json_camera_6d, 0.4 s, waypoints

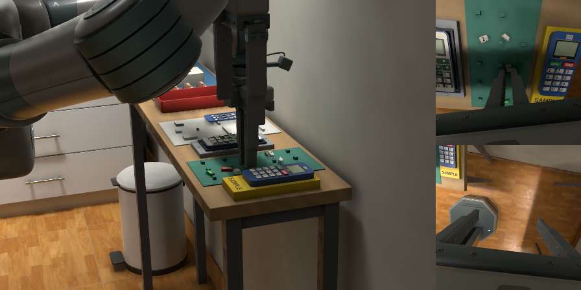R 31 -61 1056, 3 94 34, 30 32 -90, 128. L 61 31 1487, 3 94 34, 49 28 -82, 13. Camera 555, -3 -94 -34
{"right": {"position": [0.031, -0.061, 1.056], "rotation": [0.954, -0.128, 0.272, 0.299, 0.315, -0.901], "gripper": 0.128}, "left": {"position": [0.061, 0.031, 1.487], "rotation": [0.869, -0.189, 0.457, 0.494, 0.278, -0.824], "gripper": 0.013}}

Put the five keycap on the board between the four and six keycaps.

{"right": {"position": [0.031, -0.061, 1.056], "rotation": [0.955, -0.127, 0.269, 0.296, 0.316, -0.901], "gripper": 0.128}, "left": {"position": [0.062, 0.037, 1.487], "rotation": [0.869, -0.190, 0.457, 0.494, 0.275, -0.825], "gripper": 0.013}}
